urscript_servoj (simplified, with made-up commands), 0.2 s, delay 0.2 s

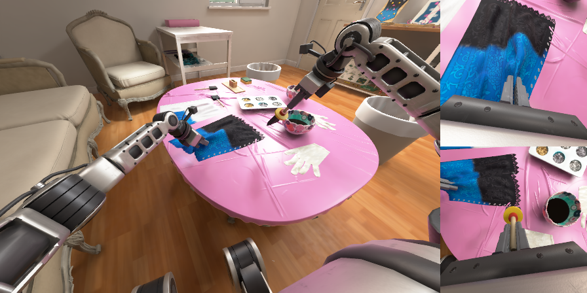R joints 52 74 -27 102 -101 92 -5, 469 -420 681, 43 6 -90, 38 -92 12, 11. L joints 65 -5 -61 43 73 -55 145, 591 -131 497, 22 -61 -76, -94 -34 0, 5. Torso joints 30. Base. Head -20 42. Camera 118 -29 909, 69 -25 -67, -34 -94 0
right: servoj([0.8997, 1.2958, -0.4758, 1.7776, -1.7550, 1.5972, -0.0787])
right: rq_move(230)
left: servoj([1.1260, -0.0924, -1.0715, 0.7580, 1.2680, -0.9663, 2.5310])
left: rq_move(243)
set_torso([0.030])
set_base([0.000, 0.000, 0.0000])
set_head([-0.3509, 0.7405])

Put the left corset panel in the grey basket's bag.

right: servoj([0.8974, 1.2973, -0.4757, 1.7790, -1.7549, 1.5945, -0.0781])
right: rq_move(254)
left: servoj([1.1673, 0.0138, -1.0022, 1.0007, 1.3021, -0.9828, 2.6388])
left: rq_move(246)
set_base([0.000, 0.000, -0.0002])
